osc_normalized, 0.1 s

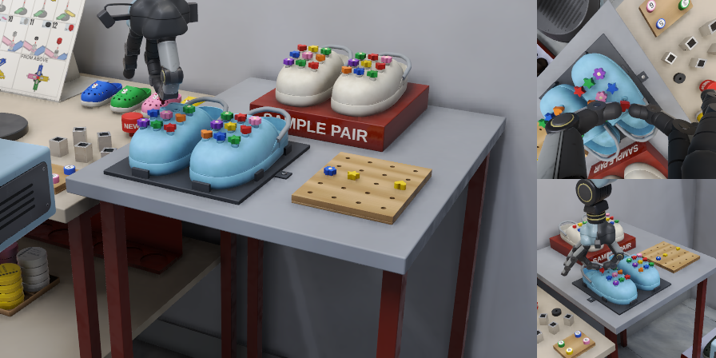R 702 30 950, 0 0 -100, 73 68 0, 9, tips 0 -19 158, 30 120 161, 0 13 160, -30 120 160. Camera -504 -618 1386, 86 32 -40, 36 -93 1

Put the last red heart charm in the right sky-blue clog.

[-0.001, 0.000, -0.011, 0.000, 0.000, 0.000, 1.00, 0.000, 0.000, 0.000, 0.000, 0.000, 0.000, 0.000, 0.000, 0.000, 0.000, 0.000, 0.000]
